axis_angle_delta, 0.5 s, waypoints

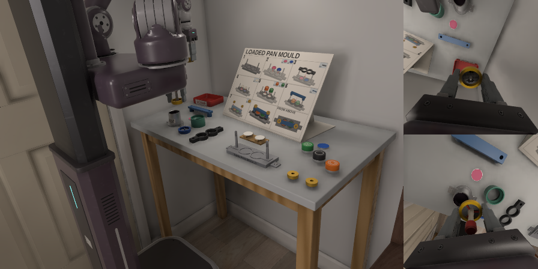R 302 107 115, 0 -2 -100, 55 -84 1, 50. L 489 229 240, 1 0 -100, -9 100 0, 49. Base. Camera -385 -835 449, 59 70 -40, 73 -68 -10

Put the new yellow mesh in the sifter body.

right position: -0.5 2.9 -3.3; rotation: 0.09 0.04 1.00 6.5; gripper: 4.5
left position: 0.0 0.0 0.0; gripper: 4.5
